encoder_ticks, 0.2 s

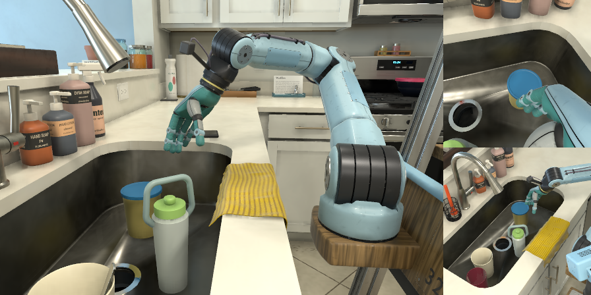R joints 98 66 124 136 -70 71 99, 613 -147 277, 5 49 -87, 75 -60 -29, 95, tips 15 -8 124, 21 102 125, 4 102 125, -12 103 122, -28 102 104. Torso joints 483. Camera 477 525 452, 7 -96 -26, -100 -8 0
3168,2795,3454,3596,1251,2859,3176,95,15,-8,124,21,102,125,4,102,125,-12,103,122,-28,102,104,483

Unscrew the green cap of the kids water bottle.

3078,2653,3452,3615,1242,2877,3291,80,15,-1,124,21,95,126,4,91,125,-12,92,122,-27,95,107,483
